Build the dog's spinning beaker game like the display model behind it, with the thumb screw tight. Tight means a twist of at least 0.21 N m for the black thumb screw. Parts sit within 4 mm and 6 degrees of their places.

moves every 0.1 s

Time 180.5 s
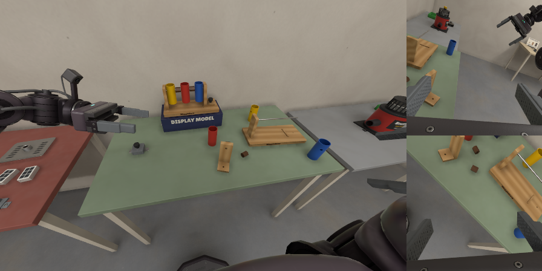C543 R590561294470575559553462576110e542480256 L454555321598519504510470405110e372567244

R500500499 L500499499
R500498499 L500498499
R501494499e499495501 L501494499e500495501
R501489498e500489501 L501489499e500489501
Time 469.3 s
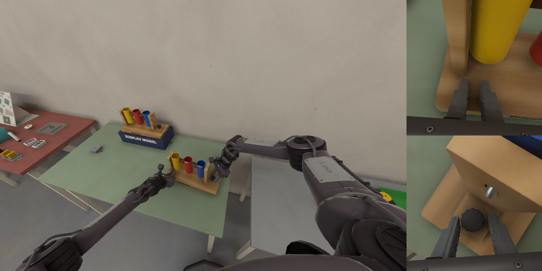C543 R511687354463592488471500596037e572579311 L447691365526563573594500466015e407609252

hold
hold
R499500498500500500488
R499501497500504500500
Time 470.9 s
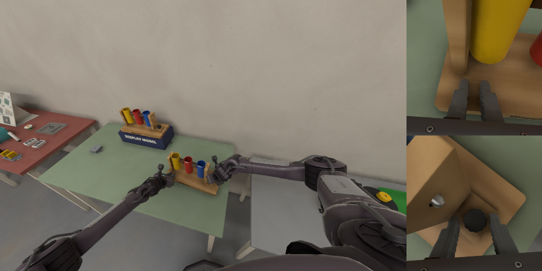C543 R510687353482592535589500545037e585588300 L448691366526563573594500466015e407609253

R501500501500445500500
R501500501500443500500
R500500501500443500500
R499499500500448500488
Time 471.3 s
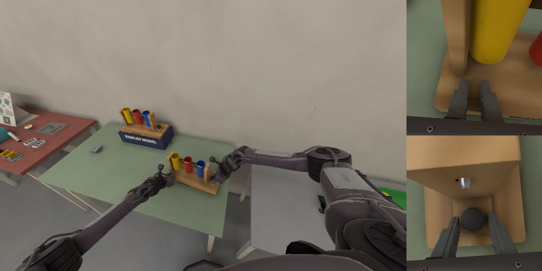C543 R511687354462592510525500597037e583582304 L447691366526563573594500466015e406609253

R498498500500468500500
R499498500500493500500
R498498499500523500500
R498498498500546500494
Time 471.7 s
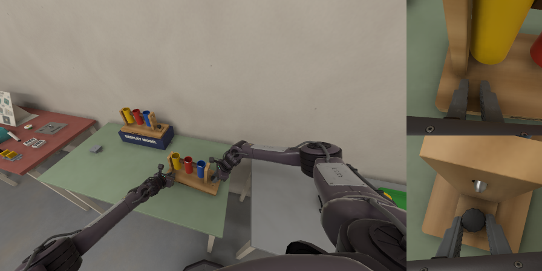C543 R511687353462592504511500599029e582581306 L448691365526563573594500466015e407609252

R498498498500556501500
R498498498500557501500
R497498498500557501500
R497498498500553501510
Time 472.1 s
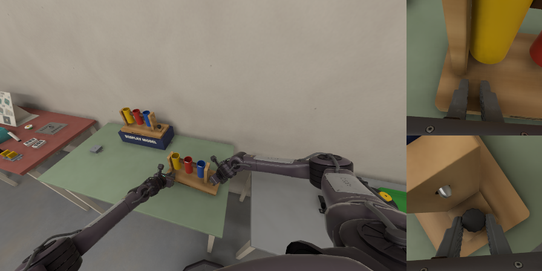C543 R511687353478592532582500557029e586588300 L447691366526563573594500466015e407609252

R498498499501533501508
R498498499501507501500
R499498500500477500500
R501499500499454500500
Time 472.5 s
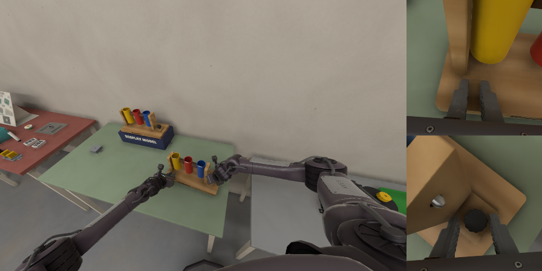C543 R510687353485592536592500538039e585589300 L447691366526563573594500466015e407609252

R502500500500445500500
R501500500500443500500
R500500501500442500500e481486519
R499499501500447501488
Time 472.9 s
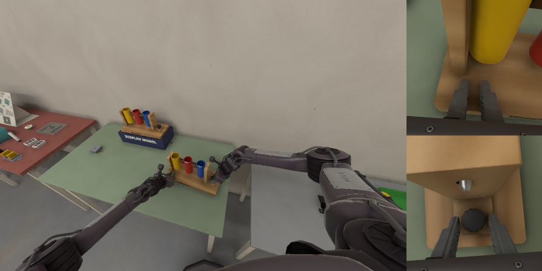C543 R510687354462592509524500597037e583582305 L447691366526563573594500466015e406609253

R499498500500468501500
R499498499500494500500
R499499498500523500500
R499499498500546500494
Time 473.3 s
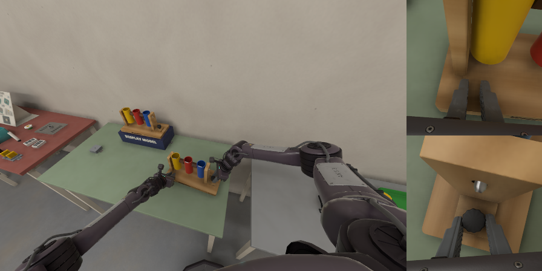C543 R511687353461592501503500600029e582581305 L448691365526563573594500466015e407609252

R499499498500556500500
R498499498500557500500
R498499498500557500500
R498498498500553501510
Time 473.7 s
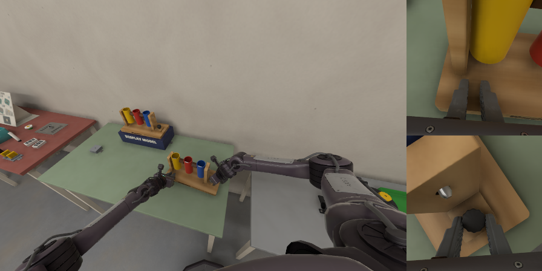C543 R511687353478592532582499558029e586588300 L447691366526563573594500466015e407609252

R498498498500533501508
R498498498500507501500
R499499499500478501500
R501501500500456500500
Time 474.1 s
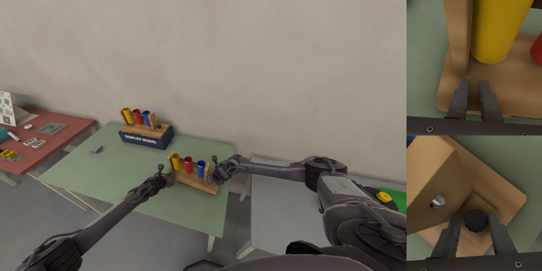C543 R510687353482592535589500545037e585589300 L448691366526563573594500466015e407609253

R500501501500446500500
R500500501500444500500
R499500500500444500500
R498500499500444500500
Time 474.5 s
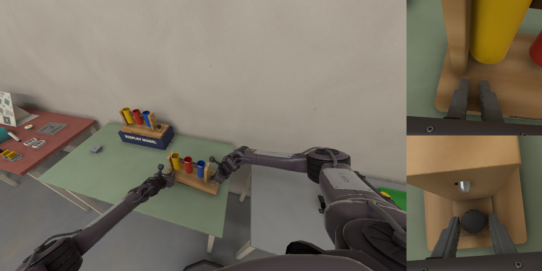C543 R510688354464592514537500593037e583583304 L447691366526563573594500466015e406609253

R498500499500444500500e458487526
R499499499500449500482
R499497500500469500500
hold
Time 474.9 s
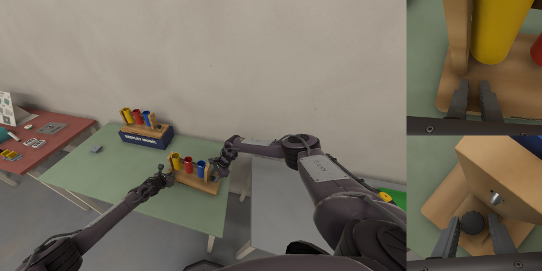C543 R510687354464592484460500591037e568578313 L448691365526563573594500466015e407609252

R501500497500499500500
hold
hold
hold
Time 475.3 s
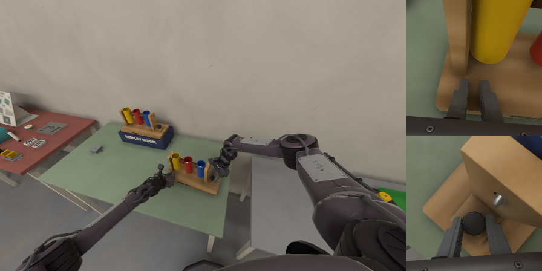C543 R510688354464592483459500591028e567578313 L447691365526563573594500466015e407609252

hold
hold
R500500499500512500500
R500500499500524500500
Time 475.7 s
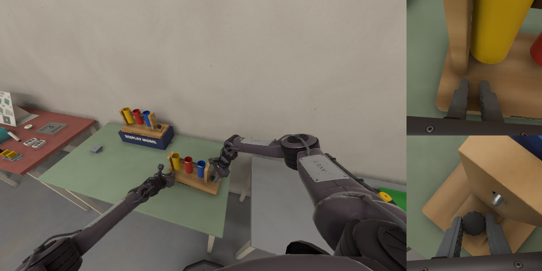C543 R510688354463592486465501594028e570579312 L448691365526563573594500466015e407609252

R500500499500528500500
R501500499500528500500
R501499499500528500500
R501499499500528500500
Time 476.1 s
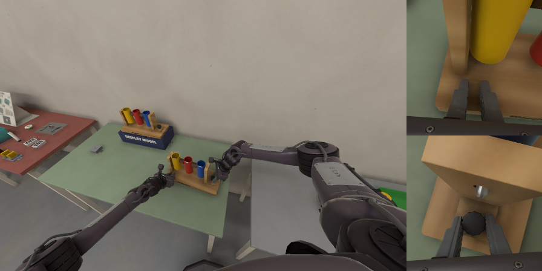C543 R510688354461592502506500600029e580581307 L447691366526563573594500466015e407609252

R500499499500522500500
R499499498500514500500
R499499499500500500500 L499499499500500500500
hold
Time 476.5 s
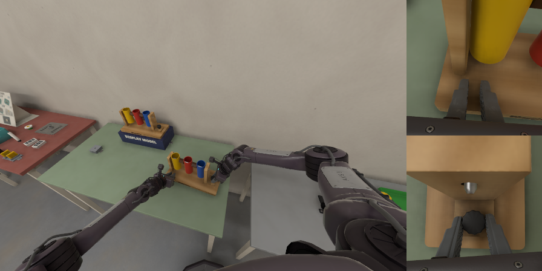C543 R510688354462592510525500597029e583582304 L447691365526563573594500466015e406609252

hold
hold
hold
hold
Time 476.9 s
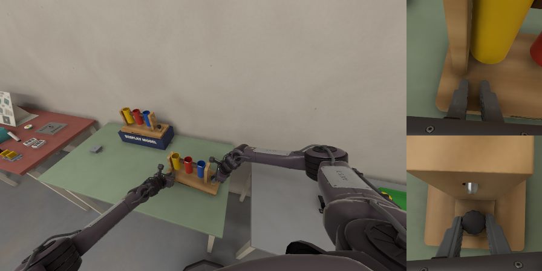C543 R510688353462592509523500597028e583582304 L447691365526563573594500466015e407609252

hold
hold
hold
hold
